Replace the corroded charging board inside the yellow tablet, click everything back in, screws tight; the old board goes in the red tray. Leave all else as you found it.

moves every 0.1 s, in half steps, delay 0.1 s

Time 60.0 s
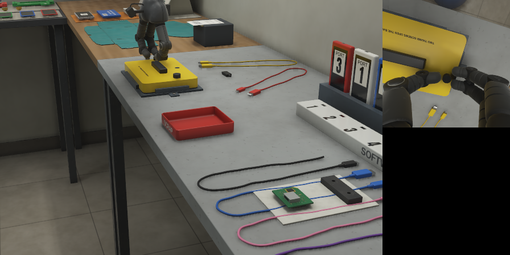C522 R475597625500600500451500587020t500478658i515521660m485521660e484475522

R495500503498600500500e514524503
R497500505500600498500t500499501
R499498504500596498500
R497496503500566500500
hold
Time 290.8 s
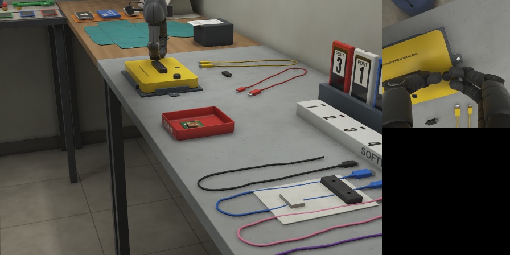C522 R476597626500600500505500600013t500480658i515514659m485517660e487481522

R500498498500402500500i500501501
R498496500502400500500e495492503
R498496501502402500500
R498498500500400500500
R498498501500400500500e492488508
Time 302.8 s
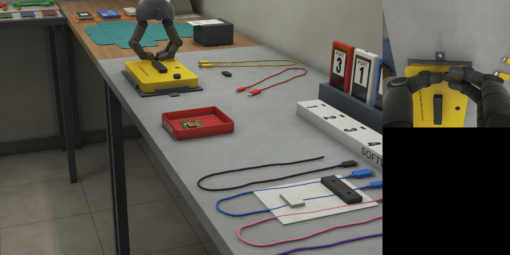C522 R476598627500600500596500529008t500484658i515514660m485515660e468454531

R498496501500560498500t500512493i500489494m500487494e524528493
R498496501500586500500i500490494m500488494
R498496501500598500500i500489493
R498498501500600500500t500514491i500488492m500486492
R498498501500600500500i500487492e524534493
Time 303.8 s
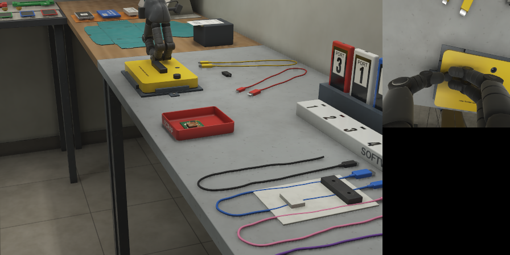C522 R476598628500600500536500407007t500485658i515514660m485515661e478466527

R498498500500596498500e509514498
R499498498500592500500
R499498498500592500500
R497498497500596500500
R497498497500600498500e518528494
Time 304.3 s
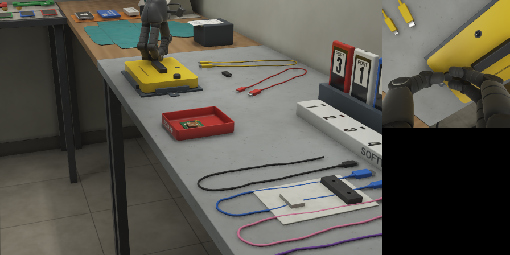C522 R477598627500600500453500412006t500485658i515514660m485515661e481470525

R497498497499600498500
R496498499498600500500
R496498499500602500500e515528495
R496498499500600498500
R496498499500600498500i500485491m500484491
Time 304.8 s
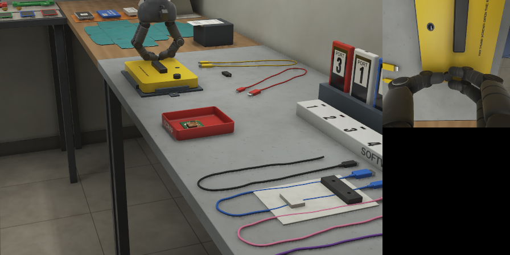C522 R477598627499600500401499483006t500485658i515513661m485515661e484475524

R494498499499600498500e513524499
R494498499498600500500
R494498499498602500500
R494498501500602498500
R494498501500600498500e511520498
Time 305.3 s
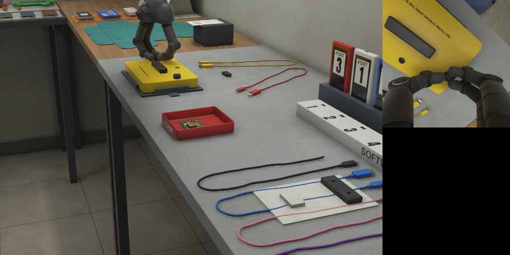C522 R477598626500600500427500568006t500485658i515513661m485514660e487480522

R494498501500600500500
R496498501498600500500e512522503
R496498501498600500500
R495498503500602500500
R495498503500602500500e511524498
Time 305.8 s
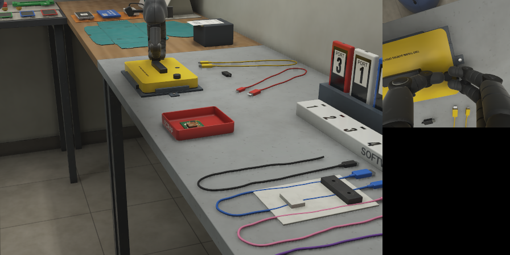C522 R476598626500600500498500600006t500485659i515513661m485514661e489484522

R495498503500602500500
R495498503500578500500
R498498501500538500500
R498498501
hold
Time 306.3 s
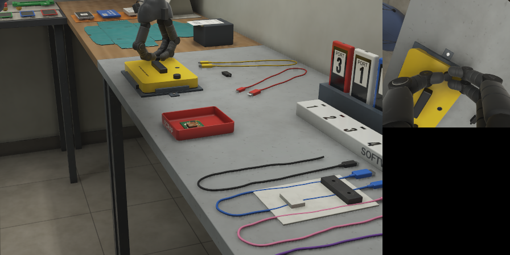C522 R476598626500600500572500569006t500485659i515513661m485514661e490487521

R498498501500500500500
Ri500485489
hold
R498496501500496500500t500508496i500492495m500492496
R498494501500492500500t500500501i500499500m500499500e495490503
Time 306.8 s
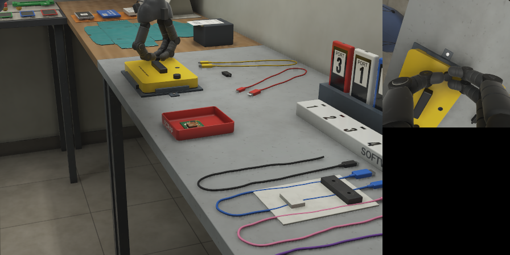C522 R476598626500600500573500569006t500485659i515513661m485514661e490487521

R498492501500470500500t500498500i500502500m500502500e491480504
R498492500500436500500t500497500i500503500m500503500e493484504
R498494500500410500500t500497499i500504499m500504499e495490503
R500498498500402502500t500497499i500504500m500504500
R500498498500400502500
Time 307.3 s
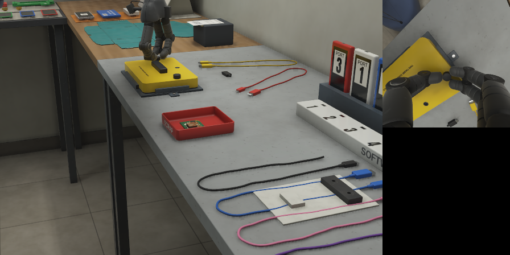C522 R476597627500600500532500595013t500481659i515516661m485517661e488483522

R500496498500400500500t500499500i500502500m500501500
R500496500502402500500e496492501
R500498498502402500500
R500498500502402500500
R498496501500402500500e494490507
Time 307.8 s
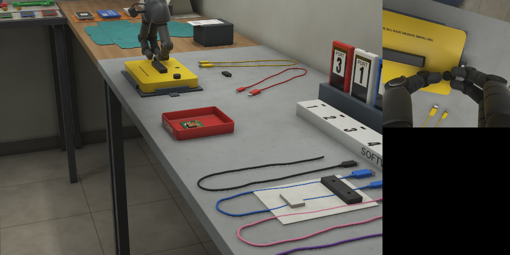C522 R477597626500600500446500584017t500480659i515519661m485519661e486479522

R498496501500400500500
R498498500500402500500
R498498500502400500500
R498496501502400500500
R498496501502400500500e492488506
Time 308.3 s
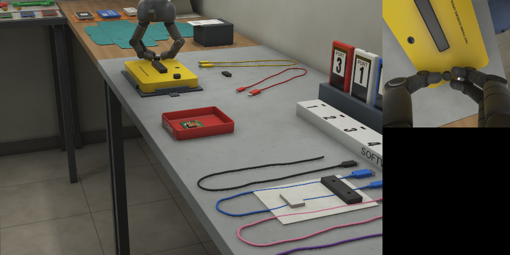C522 R477597627500600500402500518017t500480659i515519661m485519661e483474524

R498496501500398500500
R498498501500398500500
R496496501502398500500e490484508
R496496501502400500500
R496496499502398500500
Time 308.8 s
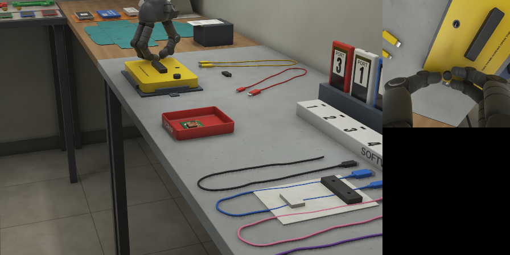C522 R476597627500600500426499433017t500480659i515519661m485519661e480469526

R496498499500396500500e487484509
R494498499500398500500
R494496501502398500500
R496496499502398500500
R497496497502398500500
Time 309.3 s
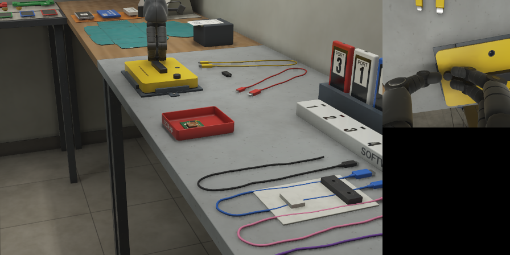C522 R476597628500600500519500402017t500480659i515518660m485519661e475463528

R497496497502398500500e487484509
R496496499502398500500
R497498497500398500500
R497498497500396500500
R497496497502412500500e486486509
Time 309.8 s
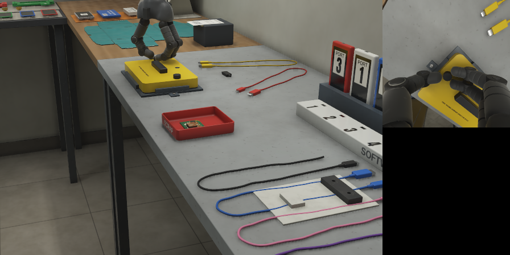C522 R476597627500600500590500456017t500480659i515519660m485519660e470456531

R497496497502448500500
hold
hold
hold
R498498501t500506500i500495500m500495500e514516501
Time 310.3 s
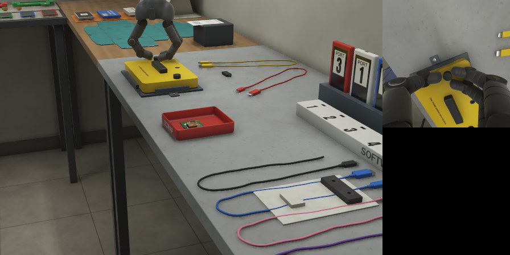C522 R475597627500600500599500487017t500480659i515519660m485519660e467453531

R498500500e519524496
R498500500500502500500i500494500m500494500e517520498
Rt500499500i500494500m500500499
R498498500500504500500t500502498i500498498m500497498
R496498499500506500500t500509494i500493495m500491495
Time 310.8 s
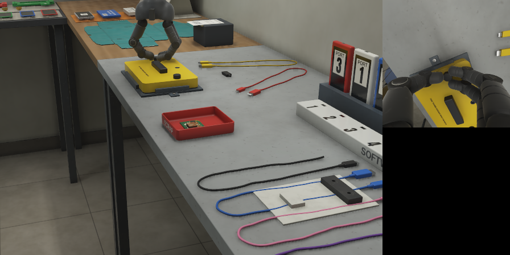C522 R476598627500600500599500486009t500483659i515513661m485515661e470455530

R496498499500516500500t500515491i500490493m500487493
R496498499500532500500t500511494i500491495m500489495
R498498500500562500500t500512493i500490494m500487493
R498498500498586500500t500511494m500488494
R498498500498598500500t500512493i500489494m500487493e524532493
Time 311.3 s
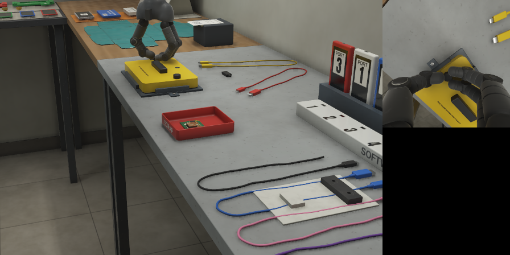C522 R476598627500600500589500455007t500485658i515513660m485515660e471457530

R498498501500602498500t500514491i500488493m500485492
R498498500500602498500t500515491i500487492
R498498500500600500500t500516491i500486492m500483491
R498498500500600500500e524532493
R498498500500600500500
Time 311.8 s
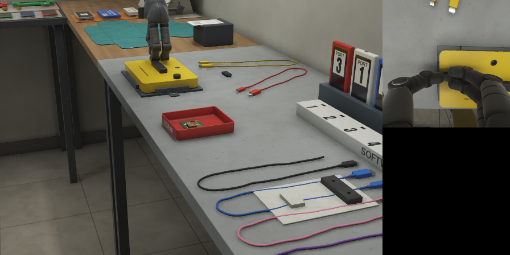C522 R476598628500600500519500402006t500485658i515513660m485515660e476463528

R499498498500602498500
R499498498499600498500e520530494
R499498498498600500500
R498498500500602500500
R496498499500602498500
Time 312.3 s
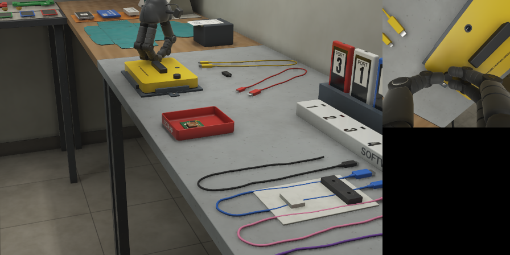C522 R477598627500600500434500425006t500485658i515513660m485515661e480470526

R496498499500600498500e518528494
R496498499500600500500
R496498499500600500500
R496498499498600500500
R496498499498602500500e513526499
